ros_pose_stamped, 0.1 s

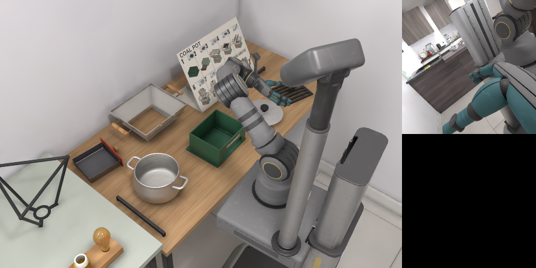R 189 -306 370, -76 -58 -27, -60 80 -4, 81, tips 13 -10 103, 18 89 104, 3 90 105. Base. Camera -220 859 1396, 39 -58 -72, -83 -55 0
pose: {position: {x: 0.1893, y: -0.3058, z: 0.3697}, orientation: {x: 0.239, y: -0.761, z: 0.206, w: 0.567}}
gripper: {position: 0.0806}
thumb: {thumb_x: 0.0126, thumb_y: -0.0103, thumb_z: 0.1033}
index: {index_x: 0.0178, index_y: 0.0890, index_z: 0.1043}
middle: {middle_x: 0.0034, middle_y: 0.0896, middle_z: 0.1053}
base: {forward: 0.0000, left: 0.0000, turn_left: 0.000}

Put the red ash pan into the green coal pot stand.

pose: {position: {x: 0.1895, y: -0.3063, z: 0.3696}, orientation: {x: 0.239, y: -0.761, z: 0.206, w: 0.567}}
base: {forward: 0.0523, left: -0.0275, turn_left: -0.033}
